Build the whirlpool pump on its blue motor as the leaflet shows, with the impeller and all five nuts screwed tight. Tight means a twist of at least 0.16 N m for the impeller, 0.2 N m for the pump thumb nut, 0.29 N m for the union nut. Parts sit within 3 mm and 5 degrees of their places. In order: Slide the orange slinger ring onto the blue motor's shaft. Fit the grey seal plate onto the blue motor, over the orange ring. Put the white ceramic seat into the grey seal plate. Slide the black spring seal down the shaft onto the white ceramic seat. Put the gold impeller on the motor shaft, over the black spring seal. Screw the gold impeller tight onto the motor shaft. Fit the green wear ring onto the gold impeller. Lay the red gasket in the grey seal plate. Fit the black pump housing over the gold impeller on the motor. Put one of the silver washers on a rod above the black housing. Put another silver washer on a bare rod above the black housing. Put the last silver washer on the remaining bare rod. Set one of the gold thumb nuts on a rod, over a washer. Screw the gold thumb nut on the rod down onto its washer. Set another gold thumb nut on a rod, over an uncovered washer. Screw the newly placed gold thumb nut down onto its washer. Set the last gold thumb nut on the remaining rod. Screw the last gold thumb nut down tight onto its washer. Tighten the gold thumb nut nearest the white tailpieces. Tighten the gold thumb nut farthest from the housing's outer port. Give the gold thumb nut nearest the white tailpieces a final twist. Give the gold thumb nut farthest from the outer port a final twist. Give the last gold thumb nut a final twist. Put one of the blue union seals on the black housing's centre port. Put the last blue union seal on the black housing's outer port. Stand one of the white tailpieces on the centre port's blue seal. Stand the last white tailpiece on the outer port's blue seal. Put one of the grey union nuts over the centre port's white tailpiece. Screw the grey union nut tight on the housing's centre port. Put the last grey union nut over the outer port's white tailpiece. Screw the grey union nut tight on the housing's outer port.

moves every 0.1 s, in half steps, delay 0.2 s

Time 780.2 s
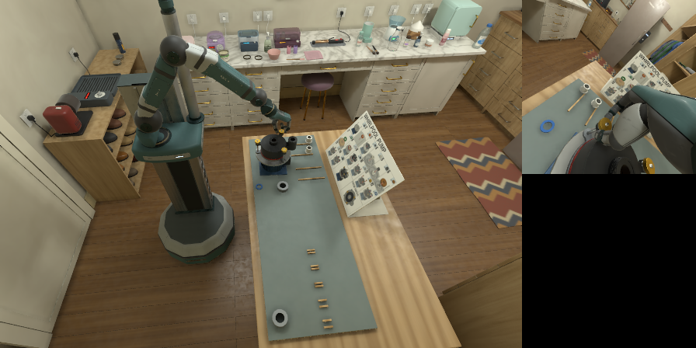C552 R526712490499600500600501509016t516526624i515568625m507545569e426608477

Rt487507500i512493500
Rt496509500i505492499
Rt505513499i496488497
Rt512516498i492484495
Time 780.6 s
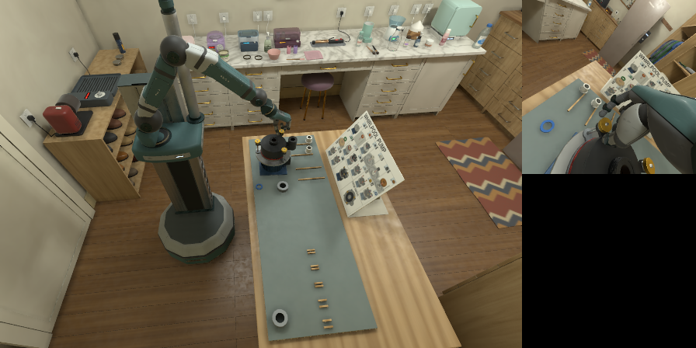C552 R526712490499600500600501509011t501529624i529564626m507545569e426608477

Rt514511499i493488496
hold
Rt513510498
Rt514511497i495489495
Rt515512496i494488495
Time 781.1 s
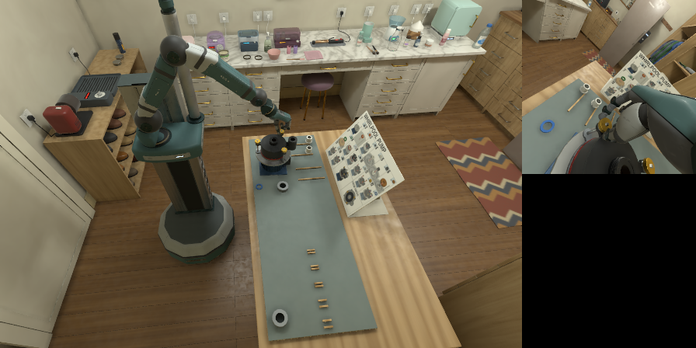C552 R526712490499600500600501509003t502534624i527558625m507545569e426608477

hold
Rt516513496i494488495
Ri495488495
Rt512516495
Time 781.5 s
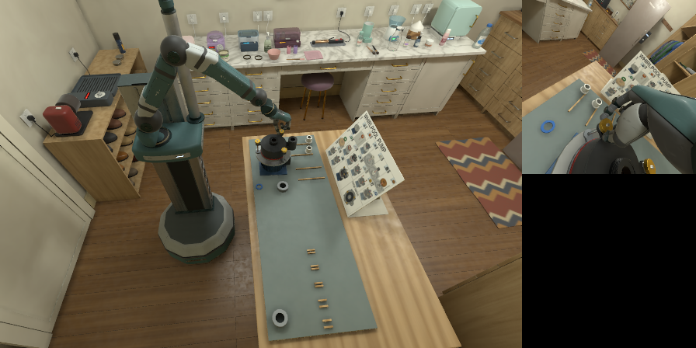C552 R526712491499600500600501510006t505531624i523559625m507545569e427608477

Rt502498499i496504500
R501498489t498495500i498507501
Rt496492500i499509500
Rt495495500i502504500
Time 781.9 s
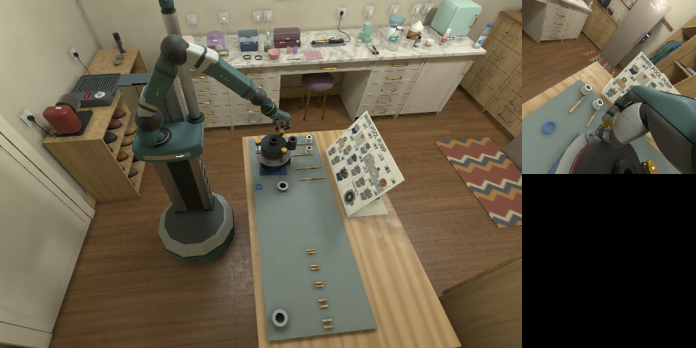C552 R526712491499600500600501510008t517531624i518562625m507545569e427608477

R500500500t492499500i507500500
Rt488504500i511496500
Rt487507500i511493500
Rt493508500i507493500
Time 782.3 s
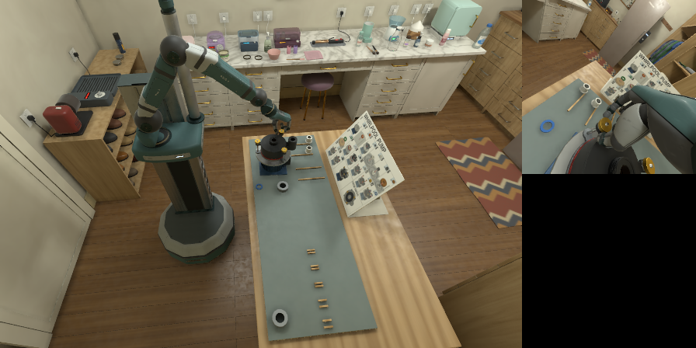C552 R526712490499600500600501509016t509525624i522568625m507545569e426607477

Rt502511499i499490498
Rt510515498i493486496
Rt513515497i492484494
Rt514510499i494489497
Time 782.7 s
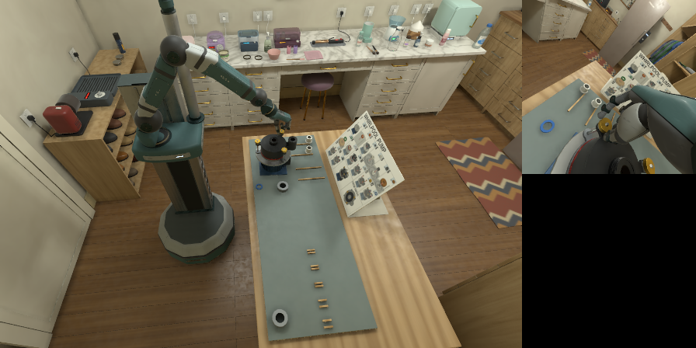C552 R526712490499600500600501509002t501535624i529558625m507545569e426608477

hold
Ri494489496
Ri495489495
Rt513511498i495489495
hold
Rt514511497
hold
